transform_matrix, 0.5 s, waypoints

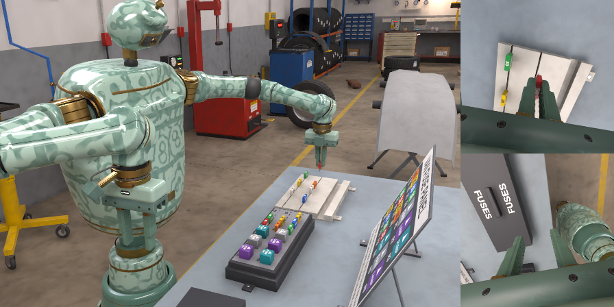R 355 -383 222, -1 0 -100, -100 -7 1, 40. L 470 499 91, 0 1 -100, 100 1 0, 7. Base. Camera 819 -911 618, -43 84 -32, 90 45 -3
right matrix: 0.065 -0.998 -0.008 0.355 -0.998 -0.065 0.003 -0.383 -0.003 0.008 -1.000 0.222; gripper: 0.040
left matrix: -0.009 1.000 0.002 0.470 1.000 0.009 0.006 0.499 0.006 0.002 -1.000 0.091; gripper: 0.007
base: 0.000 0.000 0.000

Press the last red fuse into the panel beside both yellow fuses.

left matrix: -0.009 1.000 -0.003 0.471 1.000 0.009 0.005 0.397 0.005 -0.003 -1.000 0.122; gripper: 0.000
